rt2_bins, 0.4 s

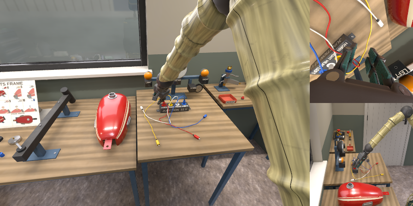R 889 -5 106, 53 13 -84, 60 64 48, 35. Camera 138 2 593, 82 2 -57, 2 -100 0

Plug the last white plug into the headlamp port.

0 130 161 127 87 171 208 166
